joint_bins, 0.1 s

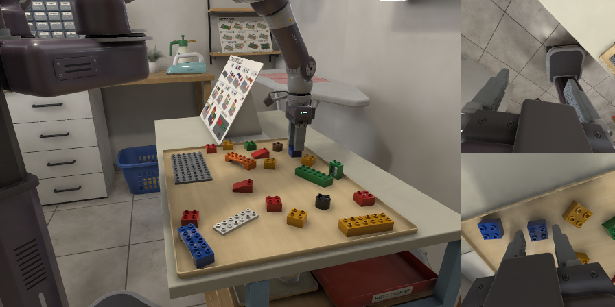R joints 23 70 24 51 0 35 29, 509 -383 41, -1 0 -100, -79 -62 1, 46. L joints 12 15 19 107 0 39 -28, 410 262 312, -1 0 -100, -27 -96 0, 94. Torso joints 816. Base. Camera -341 -677 362, 79 49 -37, 52 -85 -2

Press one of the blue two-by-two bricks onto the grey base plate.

128 131 127 126 128 128 128 125 128 128 128 128 128 128 128 255 128 128 128 128
